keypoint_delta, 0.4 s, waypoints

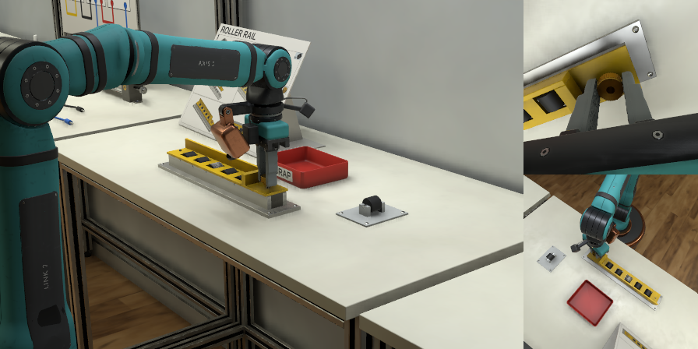R -3 539 1655, 0 100 0, 42 0 -91, 26. Camera 602, -1 31 95, 100 3 0

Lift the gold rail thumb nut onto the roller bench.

R520481478513500476487500523
